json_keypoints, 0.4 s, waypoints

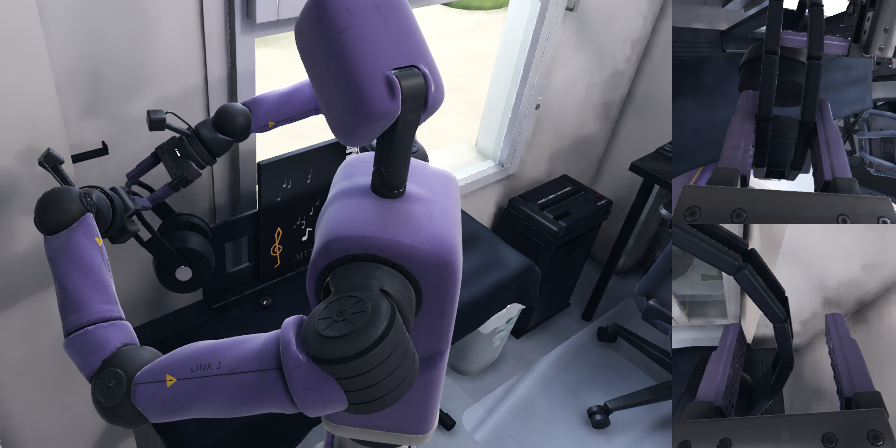R 420 -209 1075, 72 44 -53, 65 -69 32, 49. L 395 -120 1095, -3 -81 -58, -70 -40 59, 30. Camera 39 539 1634, 7 -79 -61, -99 -14 7
{"right": {"points": [333.2, -261.5, 1138.7, 397.8, -185.1, 1064.0, 442.6, -232.7, 1085.7]}, "left": {"points": [398.3, -22.2, 1164.5, 377.5, -129.8, 1109.5, 412.6, -110.0, 1080.1]}}

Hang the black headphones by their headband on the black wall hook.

{"right": {"points": [283.7, -312.5, 1151.6, 347.1, -241.5, 1070.9, 391.3, -289.8, 1092.5]}, "left": {"points": [373.5, -57.4, 1177.4, 382.5, -154.1, 1106.2, 397.7, -144.3, 1097.7]}}
